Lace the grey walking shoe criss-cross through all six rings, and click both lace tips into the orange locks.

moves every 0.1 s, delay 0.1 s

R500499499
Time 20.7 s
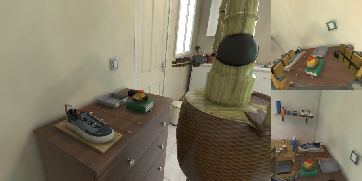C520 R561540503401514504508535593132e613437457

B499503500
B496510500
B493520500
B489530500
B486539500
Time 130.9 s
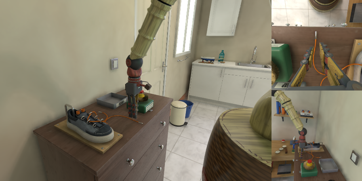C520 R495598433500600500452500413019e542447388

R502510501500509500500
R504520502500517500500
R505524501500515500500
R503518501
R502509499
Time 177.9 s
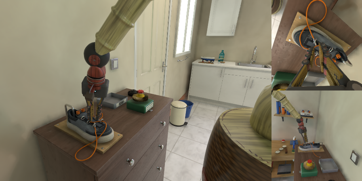C520 R452580394481594528402483493014e540444351

R507503478509489495500
R508503478508490495500
R508503479508490495500
R508503480508489495500
R507504482507490496500
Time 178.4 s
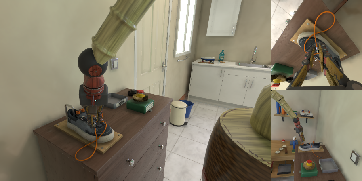C520 R456582383483591539404494473014e541446343

R505508490505494497500
R502512498
R501515504
R500513506
R500507505
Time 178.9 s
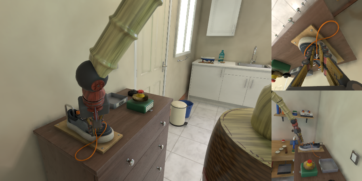C520 R457587378483588544407500464014e540450340

hold
hold
hold
R502499500
R501501501
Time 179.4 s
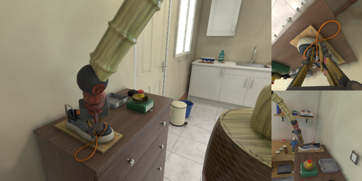C520 R457589380483588544407500464014e539451341

R500504503
R500506505
R500506505
R501504504
hold
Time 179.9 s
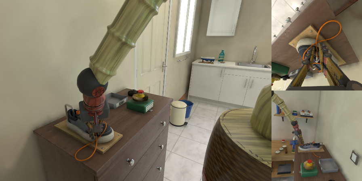C520 R456592381483588544407500464014e537453341

hold
hold
R501498500500500500486
hold
hold
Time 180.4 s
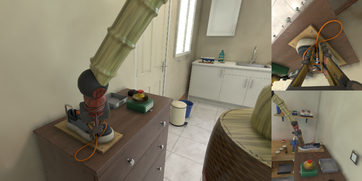C520 R456593381483588544407500464014e537453341

hold
hold
hold
hold
hold
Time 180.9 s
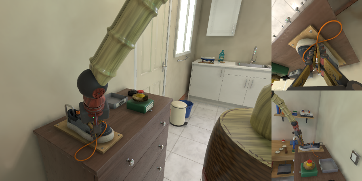C520 R456593381483588544407500464002e537453341

hold
hold
hold
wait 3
R501499502
hold
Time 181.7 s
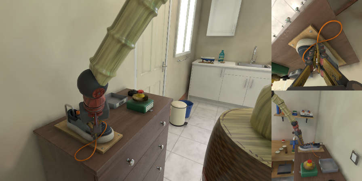C520 R456593381483588544407500464000e537453341

hold
hold
hold
R499499500500506500500
R497499500500512500500
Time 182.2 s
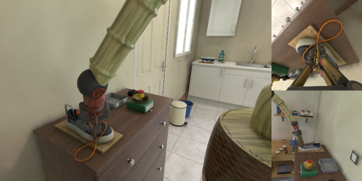C520 R456593381483588544407500464000e537454341

R494500500501516501500
R495500500501516500500
R495499501501516500500
R495498503501516501500
R496499505502516501500
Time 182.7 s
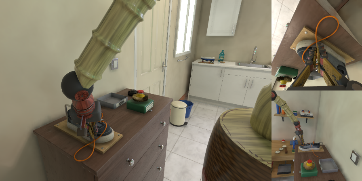C520 R453593381495588548401501488000e530458340

R497498506502515500500
R498498504501510500500
hold
hold
hold
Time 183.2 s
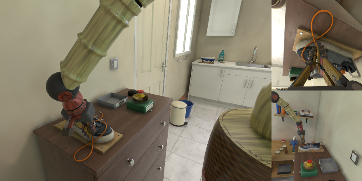C520 R451593383504587549400500509000e525462341

hold
hold
R499498497499503500500
R498497493498506500500
R498496491498507500500
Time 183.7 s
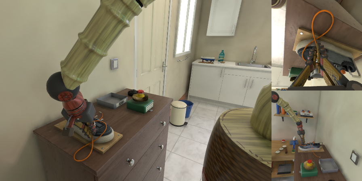C520 R451593382505587549400500510000e525462341

R499497492498507500500
R499497495
hold
R502498501
hold
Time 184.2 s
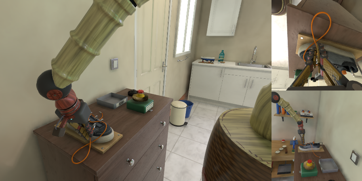C520 R450593379509588546402500518000e523462340

hold
hold
R500499503500504500500
R498499506500508500500
R497499507500508501500
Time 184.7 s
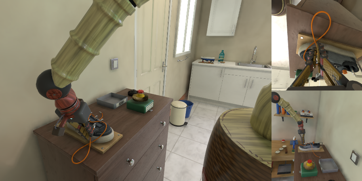C520 R450593379511588546402500522000e522463340

R498499508500505501500
R501499507500503500500
R502499507
hold
hold
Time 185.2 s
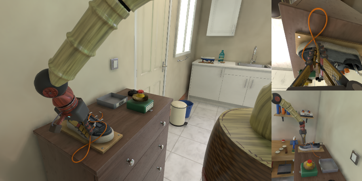C520 R448593383514588545404500529000e520465342

hold
hold
R499499502500506501500
R498499503500511500511
R498499502500509500500
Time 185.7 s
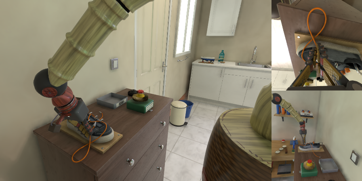C520 R448593383516588544406500534000e519465342

hold
hold
hold
hold
hold
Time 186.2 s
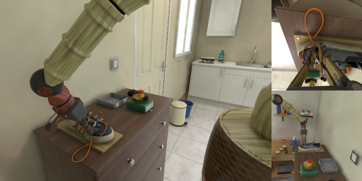C520 R448593383518588544408500539011e517467343

R500499502
hold
hold
hold
R502494499
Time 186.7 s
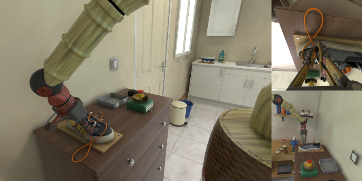C520 R447593383518588544408500538011e517467343

R502488497
R501482495
R502479497499499501500
R504482503498494503500
R508486510496488505500
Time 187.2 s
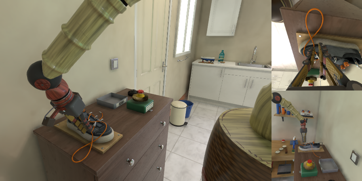C520 R447587382517589543407499537011e519463342

R511491516493482508500
R513493519492478510500
R513495520491476511500
R512496519492477511500
R508497519495485507500
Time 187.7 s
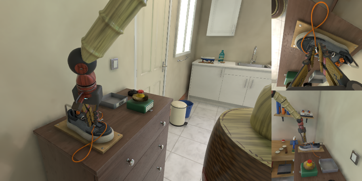C520 R452584389492593535401489508011e535451347

R504498518498494503500
R500498511
R500498504500500500500
R502498499
hold
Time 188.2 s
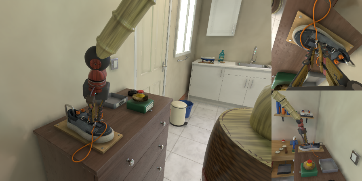C520 R453583396482594529402482495011e540447352

hold
hold
hold
hold
hold
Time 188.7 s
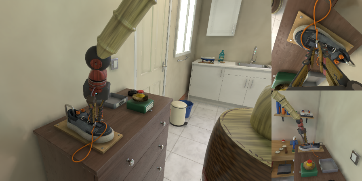C520 R454583395482594529402482495011e540447351

hold
R501502499502501500500
R499505499504503501500
R498506499504504501500
R498504499504503501500
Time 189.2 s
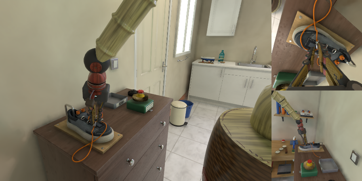C520 R453585395482593532402482497011e540449351

R500504500
R500504501
R501505502
R501505502
hold
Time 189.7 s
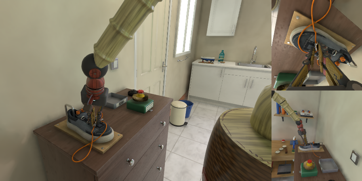C520 R452587395482592535402482498011e538452350

R501503502500500500489
hold
hold
hold
hold
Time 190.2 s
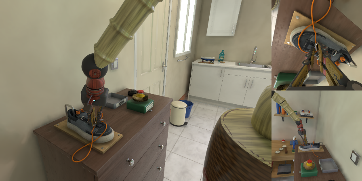C520 R452587395482592535402482498011e538452350

hold
hold
hold
hold
hold
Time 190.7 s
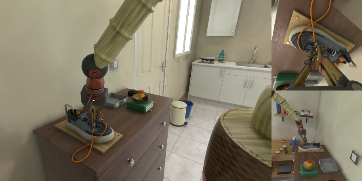C520 R452587395482592535402481498005e538452350

hold
hold
R503501501502501499500
R503498501504502499500
R503497502508502499500
R503495503511503500500
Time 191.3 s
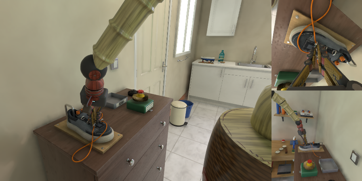C520 R452587395483590539402482499004e538453349

R502494504513504500500
R503493504513505501500
R504491506511508501500
R506489509508511501500
R508487513504512501500
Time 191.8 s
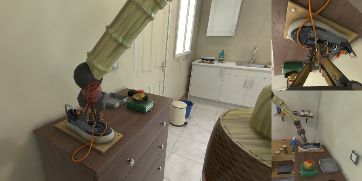C520 R453584398487581558402481505004e539458344

R512487517502513501500
R514485522499513500500
R515484527496511498500
R513486534490506493500
R513490539485502489500
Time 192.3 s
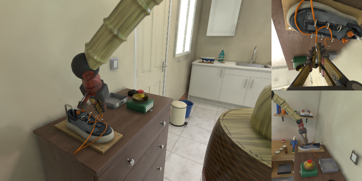C520 R459578408500582558405482525004e539457347

R514491543483500490500
R518489545485501494500
R523486546489503499500
R527484547492504501500
R529484547495504502500
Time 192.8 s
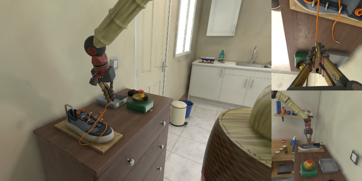C520 R467573430511593536404500530004e537452363

R529484546496503501500
R527484546497503501500
R527485546498503501500
R527484546498502501500
R528484545498502501500
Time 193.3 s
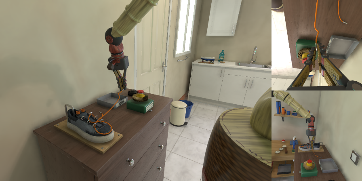C520 R480566455510595529406500535004e544449375

R528484545498502501500
R526485541498502501500
R517490526
R507494510
hold
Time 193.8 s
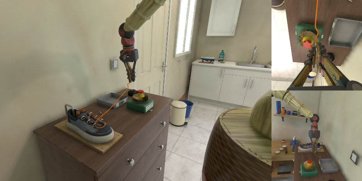C520 R491560474510597524407500537004e549449386

hold
hold
hold
hold
hold
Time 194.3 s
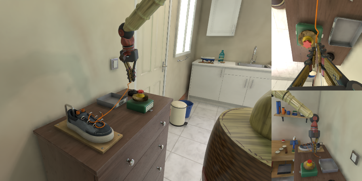C520 R491560474510596525407500537004e549449386

R501498498
Re497508502
hold
hold
hold
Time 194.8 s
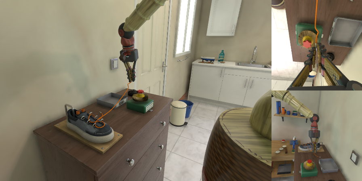C520 R491560474510596525407500537004e549449386

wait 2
R500514487495492501500
R500529476491484501500
R500540469489480502500
R498538470489479502500
R498537471488479502500
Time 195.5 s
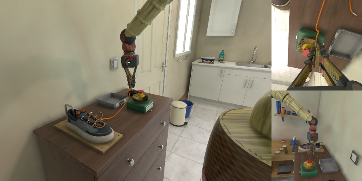C520 R491570467506598517402502520004e549451387

R498536473488478502500
R496531478490476502500
R493526483493474502500
R490521487497473501500
R489519489499473501500
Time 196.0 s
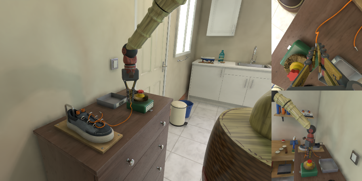C520 R489587456501600501401501484004e546458391

R488517491500472500500
R488515493500472501500
R487513496500472501500
R486511497500473501500
R482510500500475501500
